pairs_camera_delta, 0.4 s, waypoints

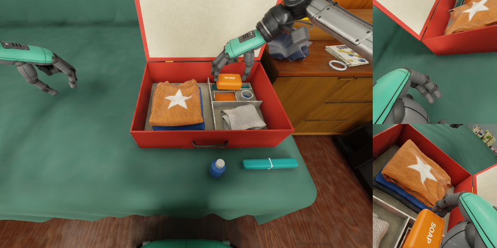R 145 -157 478, -1 56 83, -100 -5 3, 75, tips 15 3 125, 24 93 125, 6 93 125, -10 42 56, -22 42 51. L -359 -107 420, 0 56 83, -73 57 -38, 34, tips 15 -23 125, 24 -71 125, 7 -72 126, -10 -40 66, -22 -39 59. Base. Head 0 27. Camera 436, 0 -56 -83

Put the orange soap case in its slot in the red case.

R: position x=+10 y=+17 z=+41 rotation rx=+0.4 ry=-1.5 rz=-3.0 grip=-15 thumb thumb_x=+1 thumb_y=+13 thumb_z=+0 index index_x=-1 index_y=-7 index_z=+1 middle middle_x=+0 middle_y=-6 middle_z=-1 ring ring_x=+0 ring_y=+0 ring_z=+1 little little_x=+1 little_y=-1 little_z=+1 | L: position x=+0 y=+0 z=+0 grip=+1 thumb thumb_x=+0 thumb_y=+0 thumb_z=+0 index index_x=+0 index_y=+0 index_z=+0 ring ring_x=+0 ring_y=+0 ring_z=-1 little little_x=+0 little_y=+0 little_z=+0 | base forward=+0 left=+0 turn_left=+0.0
